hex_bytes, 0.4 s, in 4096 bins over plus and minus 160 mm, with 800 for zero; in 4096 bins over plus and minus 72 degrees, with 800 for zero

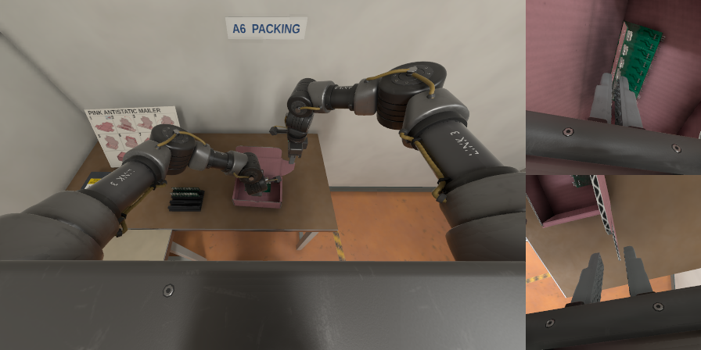R 119 602 461, 0 100 0, 6 0 100, 26. L -20 740 424, 3 86 51, -6 51 -86, 6. Base. Head 0 58. Camera 1618, 0 85 53, 100 0 0

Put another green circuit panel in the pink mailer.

800800800800800800C4480183C8D38287F6801F32800800800800800
